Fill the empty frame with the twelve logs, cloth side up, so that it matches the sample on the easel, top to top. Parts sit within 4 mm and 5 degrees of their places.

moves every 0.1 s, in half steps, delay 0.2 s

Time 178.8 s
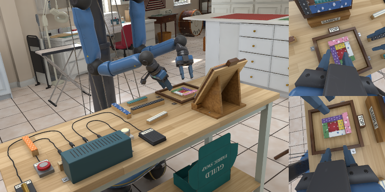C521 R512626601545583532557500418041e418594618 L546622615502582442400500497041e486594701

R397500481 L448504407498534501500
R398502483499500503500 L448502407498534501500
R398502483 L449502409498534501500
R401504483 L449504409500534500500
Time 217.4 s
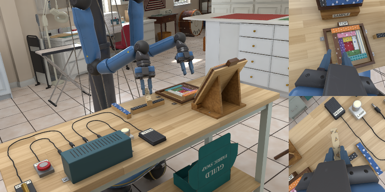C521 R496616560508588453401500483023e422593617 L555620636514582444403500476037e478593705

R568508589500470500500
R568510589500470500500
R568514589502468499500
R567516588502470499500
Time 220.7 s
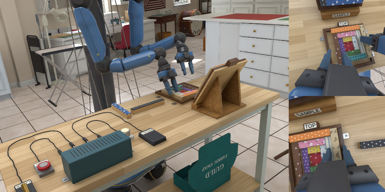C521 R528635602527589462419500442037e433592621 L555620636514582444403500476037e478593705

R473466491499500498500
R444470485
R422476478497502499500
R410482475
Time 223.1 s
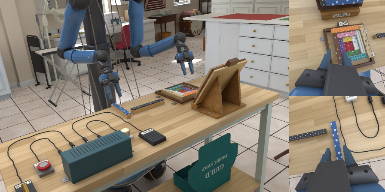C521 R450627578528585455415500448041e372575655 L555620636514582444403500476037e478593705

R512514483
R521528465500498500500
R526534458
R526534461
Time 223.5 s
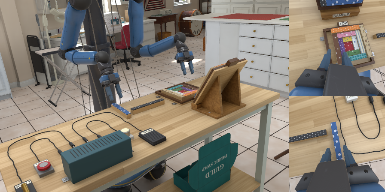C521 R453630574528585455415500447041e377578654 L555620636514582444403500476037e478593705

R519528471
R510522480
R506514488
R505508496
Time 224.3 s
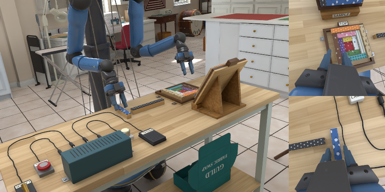C521 R457637567528585455415500447041e385583650 L555620636514582444403500476037e478593705

hold
R500500500
hold
hold
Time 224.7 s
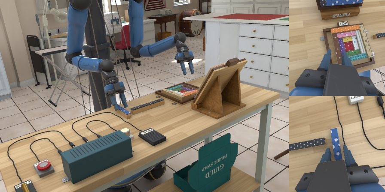C521 R457637567528585455415499447035e385583650 L555620636514582444403500476037e478593705

hold
hold
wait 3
R500482500
R501464502500498500500
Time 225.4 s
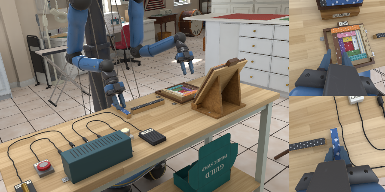C521 R457637566528585455415499447023e385583650 L555620636514582444403500476037e478593705

R512448512500492500500
R526438525500486500500
R541442538500474500500
R549454547502466499500
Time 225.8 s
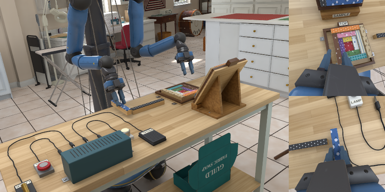C521 R460627569530585456418499442023e383583648 L555620636514582444403500476037e478593705

R557464553502462499500
R558472556500460500500
R559478558500460500500
R559480558501462497500
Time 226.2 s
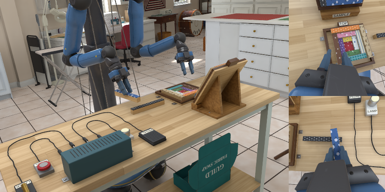C521 R470619579540585465434499424023e381585640 L555620636514582444403500476037e478593705

R559482558502462499500
R560486560500462500500
R560490560500462500500
R558492561502462499500
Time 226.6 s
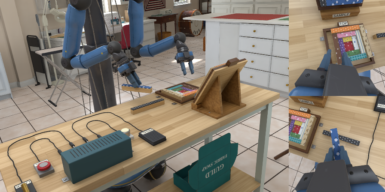C521 R485615593549585479462499407023e384588631 L555620636514582444403500476037e478593705

R557492559502462499500
R557494559500462500500
R558496561500460500500
R556498562502460499500
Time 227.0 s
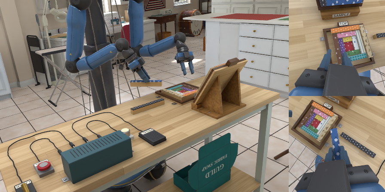C521 R498613606553585494490500400023e394591624 L555620636514582444403500476037e478593705

R556500562502462499500
R556504560500462500500
R556506560500462500500
R556508560500462500500
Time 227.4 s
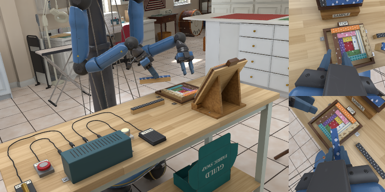C521 R509614618553585509517500401023e406593621 L555620636514582444403500476037e478593705

R555514558500462500500
R551520555500464500500
R544528550502468499500
R535532541502474499500
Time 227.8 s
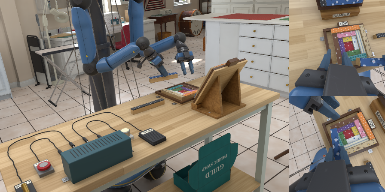C521 R523617632547585524547499412023e420593620 L555620636514582444403500476037e478593705

R521530525500486500500
R509522509500496500500
R503510501
R499502498
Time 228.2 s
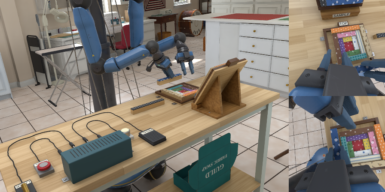C521 R529623638543585530558500418023e426593620 L555620636514582444403500476037e478593705

hold
hold
hold
R502514499
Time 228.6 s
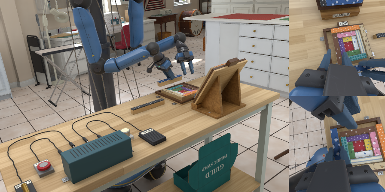C521 R529624638543585531558500418023e425593620 L555620636514582444403500476037e478593705

R503530501
R503530501
R502522499
R504514494
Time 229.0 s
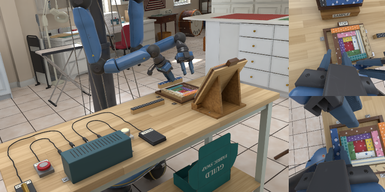C521 R529629638543585531558500418023e425593620 L555620636514582444403500476037e478593705

R506510490
R505512493
R501516497
R497516499
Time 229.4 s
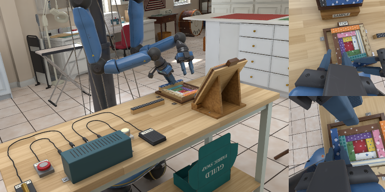C521 R530633637543585531558500418023e426593620 L555620636514582444403500476037e478593705

R497512499
R497506499
R497504499500500500514
hold
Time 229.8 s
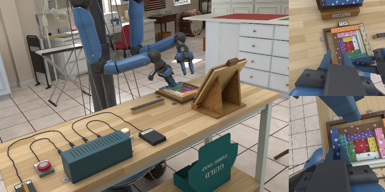C521 R530635637543585531558500418023e425593620 L555620636514582444403500476037e478593705

hold
hold
hold
hold
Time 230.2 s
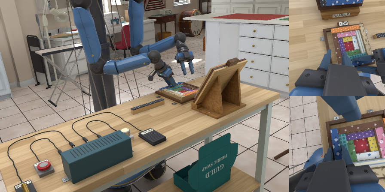C521 R530635637544585531558500418037e425593620 L555620636514582444403500476037e478593705

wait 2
R500484500
R496470497500502500500 L496500497500502500504
R481460478500506500500 L485500483500508500500
R463456456500514500500 L468502466500516500500
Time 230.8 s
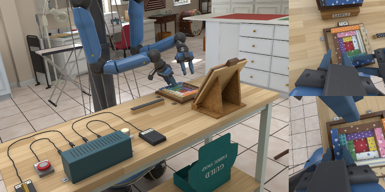C521 R529631636544585530557500418037e425593620 L554620636513582444403500477037e478593705

R450458438501520497500 L456502455500524500500
R442462426501524497500 L451502450500532500500
R438466421502526499500 L451502448501536502500
R437468420502528499500 L451504448501536502500
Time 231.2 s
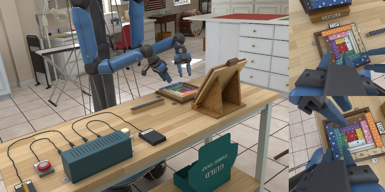C521 R517622622549584523543500410037e414594620 L545620626502582443400500497041e480593705

R437472420500528500500 L449504449500536500500
R436472418499528498500 L450502451500536500500
R436474418499528498500 L450502451500534500500
R436476418499528498500 L450502451500534500500
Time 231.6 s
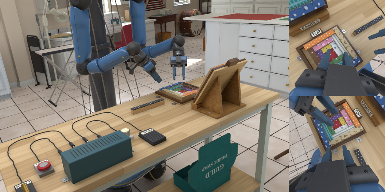C521 R505616606554583514526500403037e403593625 L535621616488583445402500521041e485594701

R433476417499526498500 L451504450500536500500
R433478417500526500500 L451504450500536500500
R435480416500528500500 L452504452500534500500
R435482416499528498500 L451504453502536499500
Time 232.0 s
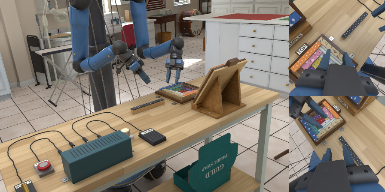C521 R488610586557582502503500400037e399591633 L522622604473583451413500549041e491593695

R441488424499524498500 L451504453502536499500
R450494438500518500500 L451504453500534500500
R467500458 L453506454500534500500
R482504476498504501500 L453506454500534500500
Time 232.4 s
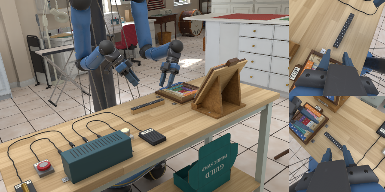C521 R477608573557582494489501401037e403591638 L513623595462583459427500568041e495592686

L455506457500530500500
R498502496 L460508464500524500500
L473508475500514500500
L484508485
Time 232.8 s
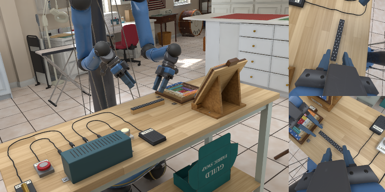C521 R475609569557582492487500401037e404591638 L502626585454584470445500584041e498589675

L492504493
L499502498500500500500
hold
hold
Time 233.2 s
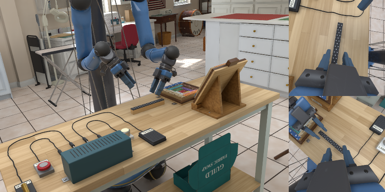C521 R475609569557582492487500401037e404591638 L501627583454584471446500584041e498589674

hold
L481512489
L465526477
L457534472
L460532473
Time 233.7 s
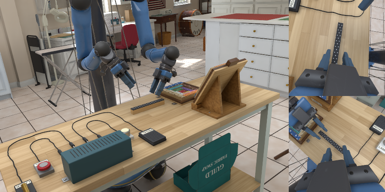C521 R475609569557582492487500401037e404591638 L497629581454584471446500584041e497589673

L468528480498500501500
L480522485
L488516493
L494508496
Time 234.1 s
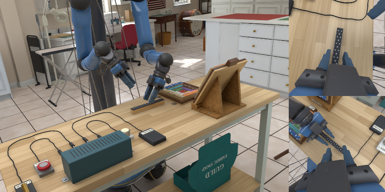C521 R475609569557582492487500401037e404591638 L490635576453583470446500584041e495588670

hold
L500500500
L500500500500500500460
hold
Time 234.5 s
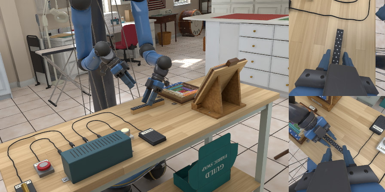C521 R475609569557582492487500401037e404591638 L489637575453583470446500584041e495588670

hold
hold
hold
hold
hold
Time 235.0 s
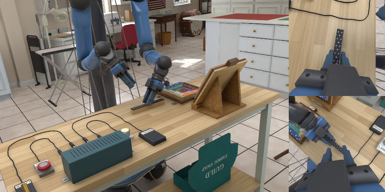C521 R475609569557582492487500401037e404591638 L489637575453583470446500584023e495588670

hold
L501484502
L502466504
L518454514500492500500
L535450525500484500500
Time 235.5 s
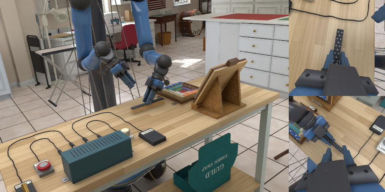C521 R475609569557582492487500401037e404591638 L489634576453583470446500584023e495588670

L545458534500474500500
L551472537500466500500
L552480539500464500500
L554482538500462500500
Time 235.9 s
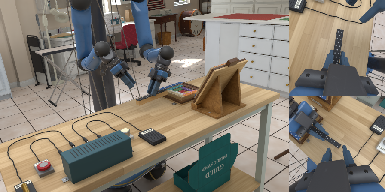C521 R475609569557582492487500401037e404591638 L500624584461583460429500570023e495591679

L555484540500462500500
L555486540500462500500
L558490541500462500500
L558492541500464500500
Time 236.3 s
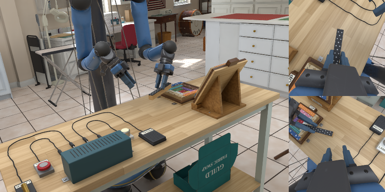C521 R475609569557582492487500401037e404591638 L513621592474583451411500546023e492593689

L558492541500464500500
L558492541502462499500
L557494544502462499500
L557494544500462500500
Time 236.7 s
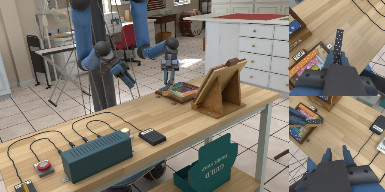C521 R475609569557582492487500401037e404591638 L524620600487583446403500523023e489593696

L557496544500462500500
L557496544500462500500
L558498545500464500500
L559500545500464500500
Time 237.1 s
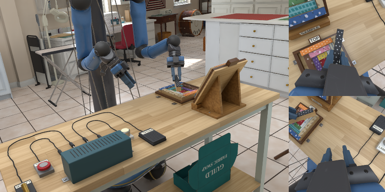C521 R475609569557582492487500401037e404591638 L538619611505583445400499491023e486594701

L558502545502462499500
L557502544502462499500
L557504544499462498500
L556506546499462498500
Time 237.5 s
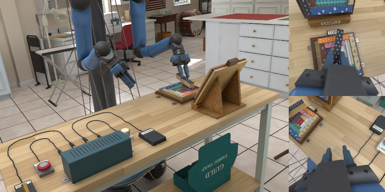C521 R475609569557582492487500401037e404591638 L550619620518584448406500467023e484594703

L552512544500468500500
L545516538500474500500
L530516525502484499500
L515516513
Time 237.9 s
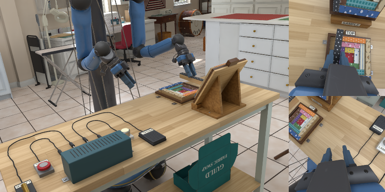C521 R475609569557582492487500401037e404591638 L562622630531583454418500443023e482593704

hold
L501502502
hold
hold
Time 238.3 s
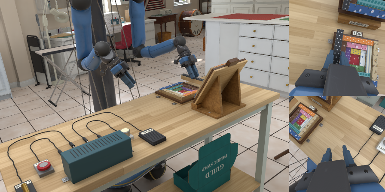C521 R475609569557582492487500401037e404591638 L563624631532583455418500443023e482593704

hold
L498512501501500502500
L498526501504500503500
L498526501504500503500
L497520499504500503500
L494512496
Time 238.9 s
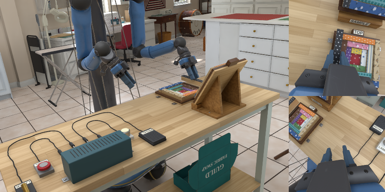C521 R475609569557582492487500401037e404591638 L563628631530585456418500443023e482593704

L490508494
L493510495
L498514496
L502512495
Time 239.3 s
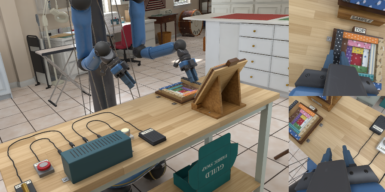C521 R475609569557582492487500401037e404591638 L562631630530585457418500443023e482593704

L504506494
L503506496496500497500
L502508499494500496500
R500500500 L502510499494500496500
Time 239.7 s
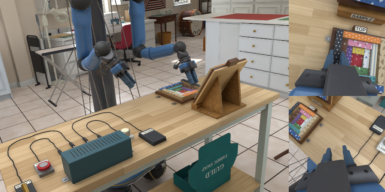C521 R475608570557582492487500401037e404591638 L562633629530585457418500443023e482593704

L502508499496500497514
L502506499
hold
hold
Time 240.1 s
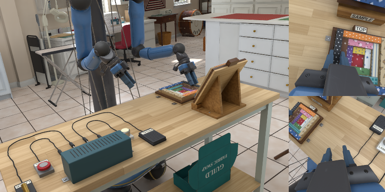C521 R475608570557582492487500401037e404591638 L562635630532583454418500443026e480593705

hold
hold
hold
hold
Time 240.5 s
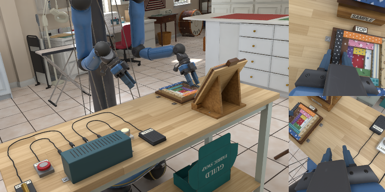C521 R475609569557582492487500401037e404591638 L562635629532583454418500443037e480593705

L498500501
hold
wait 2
L501484502
L497468504500500500523
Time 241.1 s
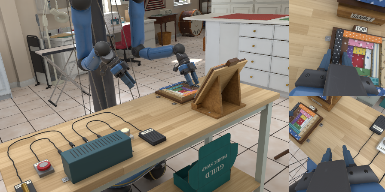C521 R475609570557582492487500401037e404591638 L562635630532583454418500443037e480593705

L487452511
L474444524
L456446541
L441454553
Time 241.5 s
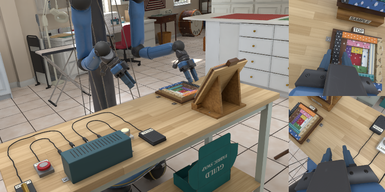C521 R475609569557582492487500401037e404591638 L559625632532583454418500443056e478593707

L435458558
L436462560
L440466556
L447470546
